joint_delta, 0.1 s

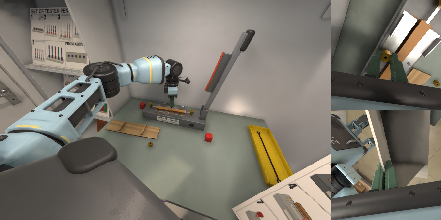R joints 154 65 -110 107 -40 107 -8, 353 -311 281, -41 28 -87, 72 -49 -50, 3. L joints 121 39 -102 62 98 -85 150, 633 346 95, 1 -1 -100, -79 -61 -1, 19. Torso joints 425. Base. Head 37 39. Camera 173 51 485, 62 46 -63, 60 -80 0

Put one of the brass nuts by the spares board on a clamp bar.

R500499500498503501500498 L497500500500499503500481 B500500500 E500500
